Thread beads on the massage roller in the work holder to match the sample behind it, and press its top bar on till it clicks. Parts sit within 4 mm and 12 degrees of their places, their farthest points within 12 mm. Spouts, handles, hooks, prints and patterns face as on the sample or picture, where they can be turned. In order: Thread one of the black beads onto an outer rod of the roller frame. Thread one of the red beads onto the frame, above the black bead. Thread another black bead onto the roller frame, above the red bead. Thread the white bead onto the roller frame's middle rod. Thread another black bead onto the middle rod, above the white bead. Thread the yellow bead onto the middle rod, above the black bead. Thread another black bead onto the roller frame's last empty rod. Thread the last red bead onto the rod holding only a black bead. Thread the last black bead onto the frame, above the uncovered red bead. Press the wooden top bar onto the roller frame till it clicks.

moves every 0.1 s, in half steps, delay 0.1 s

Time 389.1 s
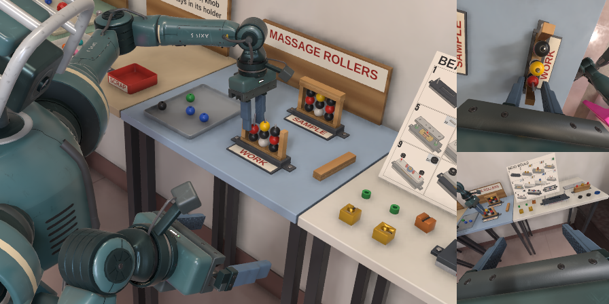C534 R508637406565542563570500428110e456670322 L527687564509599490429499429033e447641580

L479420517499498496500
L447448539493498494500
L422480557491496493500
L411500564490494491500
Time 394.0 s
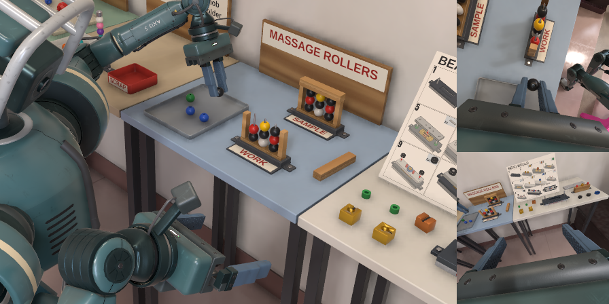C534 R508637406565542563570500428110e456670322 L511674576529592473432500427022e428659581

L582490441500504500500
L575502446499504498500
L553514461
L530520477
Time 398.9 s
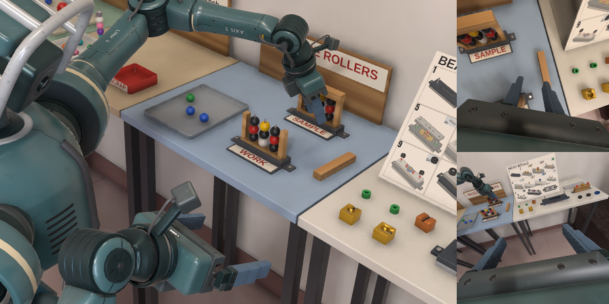C534 R508637406565542563570500428110e456670322 L562674550538591514535500406038e469622567

L542500485502460499500
L541510484500462500500
L539524484499462498500
L532550487501470497500
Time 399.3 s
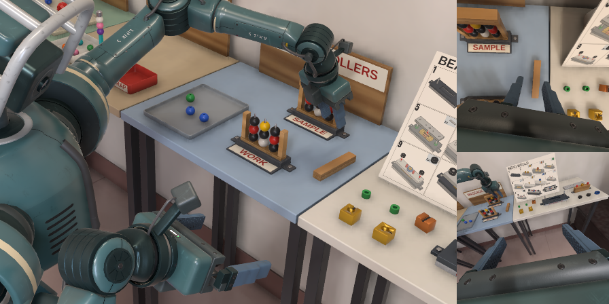C534 R508637405565542563570500428110e456670322 L571676546532592524560500420038e481619557

L517580495502484499500
L506586500
L500566500
L499536498499500498500e508500493
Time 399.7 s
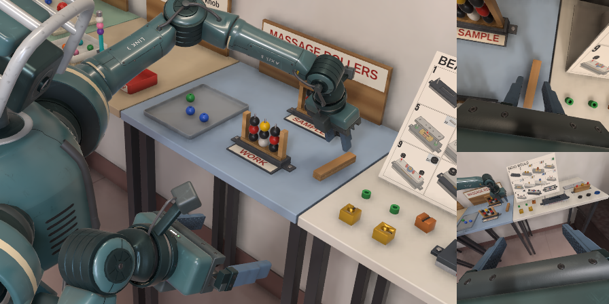C534 R508637406565542563570500428110e456670322 L573692545530592527566500425038e486623554

Le502494495
L500500500
L500500500
hold
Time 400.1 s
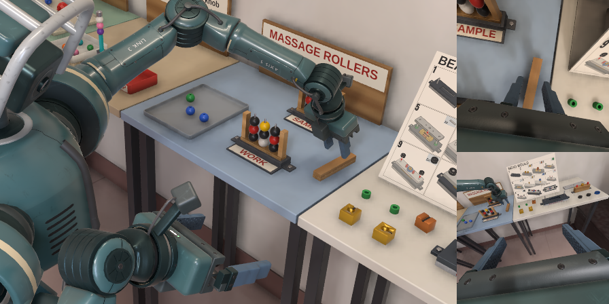C534 R508637406565542563570500428110e456670322 L573694545531591527566500425038e486622553

L500504500
L499512498
L499526496
L500540494500502500500
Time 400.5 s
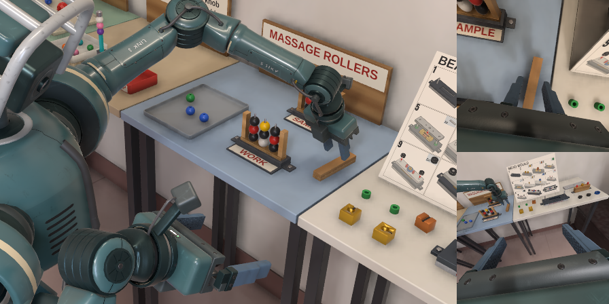C534 R508637406565542563570500428110e456670322 L573696545531591527566500425038e487623553

L500540496
L499534498
L500520500
hold
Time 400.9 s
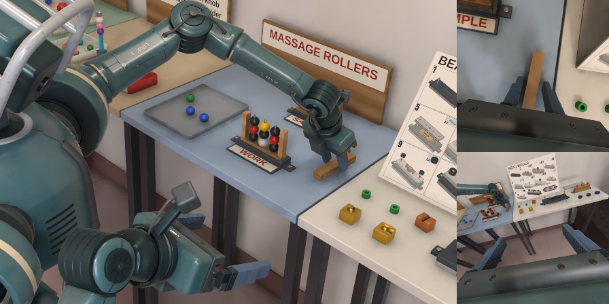C534 R508637406565542563570500428110e456670322 L573703544531591526565500424038e488625553

hold
hold
L500500500500500500462
hold
hold
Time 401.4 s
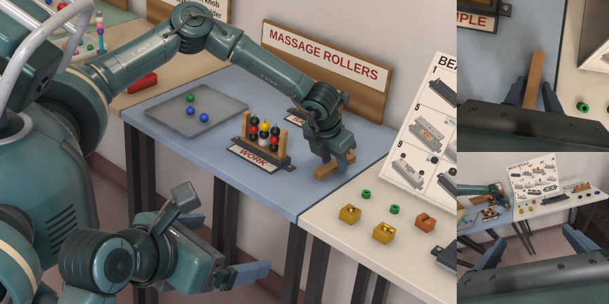C534 R508637406565542563570500428110e456670322 L573703544531591526565500424028e488626553

hold
hold
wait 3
L500484500
L500464500
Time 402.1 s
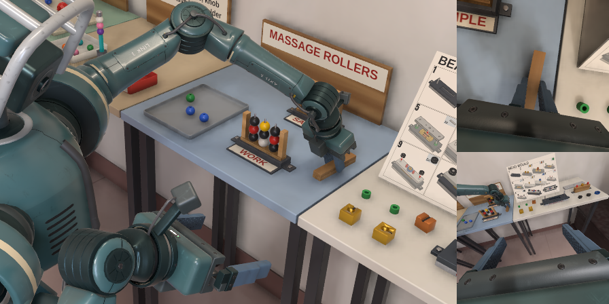C534 R508637406565542563570500428110e456670322 L573703544531591526565500424022e488625553

L499432498e487478505
L499408498e483472505
L496394501500504500500e477466507
L491396504500510500500e472466511
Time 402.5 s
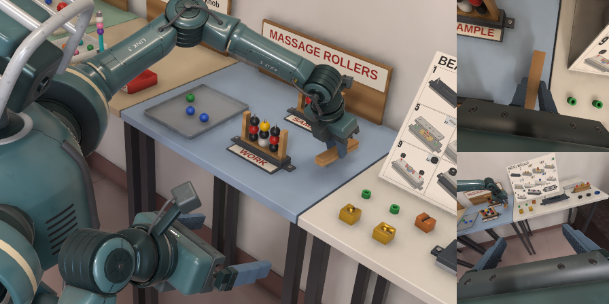C534 R508638406565542563570500428110e457670322 L573688544531591526565499424022e485619554

L479424506500522500500
L470456510501532502500
L465482514499538503500
L464492512498540501500
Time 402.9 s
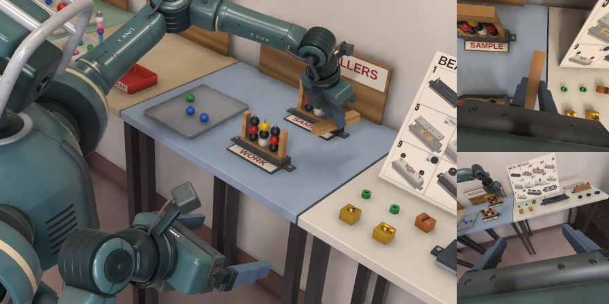C534 R508637405565542563570500428110e456670322 L569674545535591522554500416022e478616558

L463500510500540500500
L464502512500540500500
L464502512498540501500
L464502512498538501500
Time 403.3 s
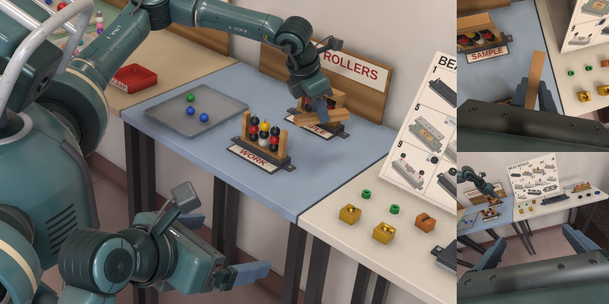C534 R508637406565542563570500428110e456670322 L561673548540591511527500404022e468620567

L463502510500538500500
L463502510500540500500
L464502512498540501500
L464502512498540501500
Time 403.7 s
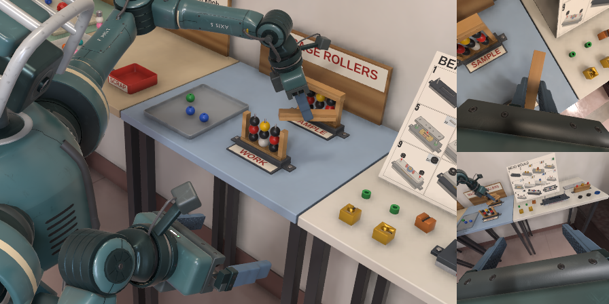C534 R508637406565542563570500428110e456670322 L552673551542591498496500400022e456628575

L463500510500540500500
L463500510500540500500
L464502512498538501500
L464502512498538501500
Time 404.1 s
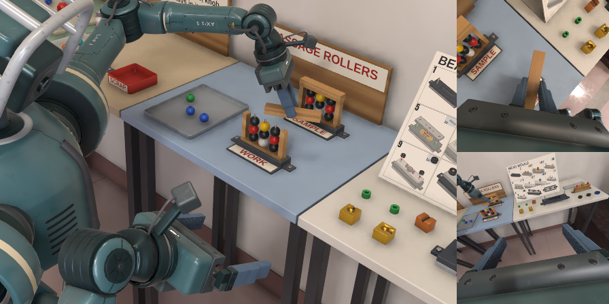C534 R508637406565542563570500428110e456670322 L546673553541591488471500404022e450634578

L464502512500540500500
L464500512500540500500
L464502512498538501500
L466504512500536500500
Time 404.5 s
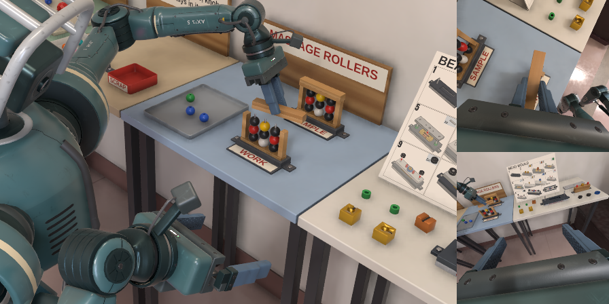C534 R508637406565542563570500428110e456670322 L537673557535590475443500418022e444641580

L475512508500528500500
L486520503500516500500
L494516500
L498506501500502500500
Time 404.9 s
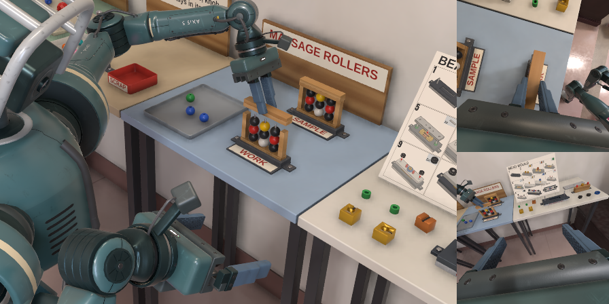C534 R508637406565542563570500428110e456670322 L533676558531590470430500429022e442644581

hold
L500500500
hold
L498506501
L498512501
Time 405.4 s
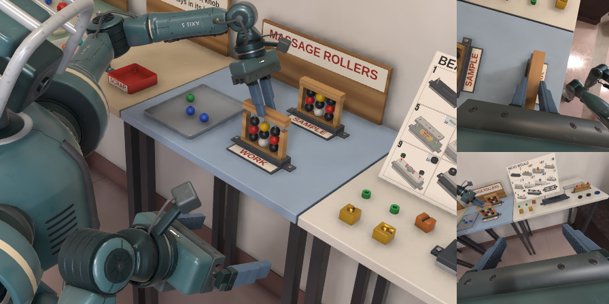C534 R508637406565542563570500428110e456670322 L533676558531590470430500429022e442644581

L498516501
L500514500
L500512500
L500512500
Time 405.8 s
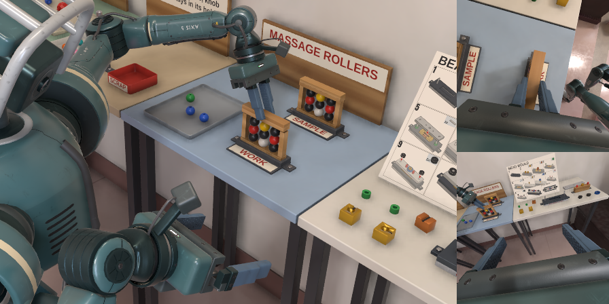C534 R508637406565542563570500428110e456670322 L533679558531590470430500429022e442645581

hold
hold
hold
L500516500
L500522500
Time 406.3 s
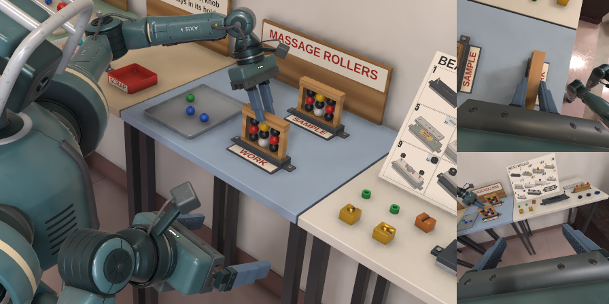C534 R508637405565542563570500428110e456670322 L533679558532590470430501429022e441646581

L499528498
L499532498
hold
L500534500
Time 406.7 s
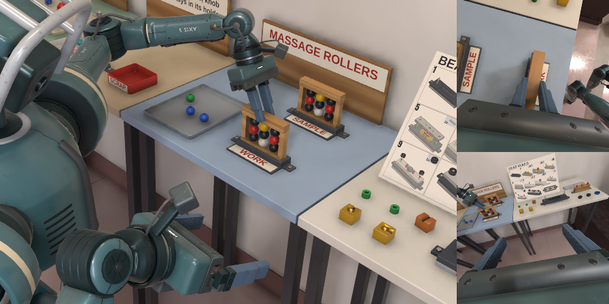C534 R508637405565542563570500428110e456670322 L533680558533589470430502429022e441646581

hold
hold
L500522500
L500512500
L500502500
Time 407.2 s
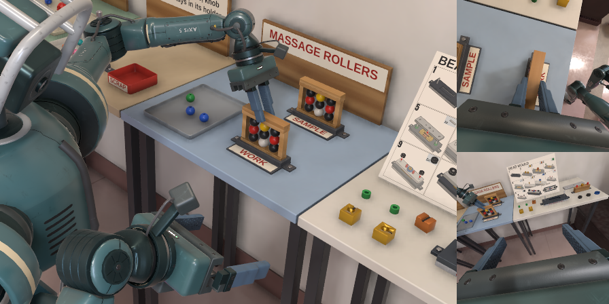C534 R508638405565542563570500428110e456670322 L533680558532590469430501429022e441646581

L500492500
hold
L499492498501500502500
hold
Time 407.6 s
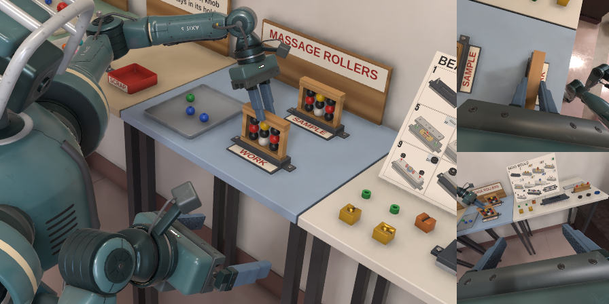C534 R509637405565542563570500428110e456670322 L533679558531590470430500429022e442645581

hold
L497502499
L498508501500500500515
hold
hold
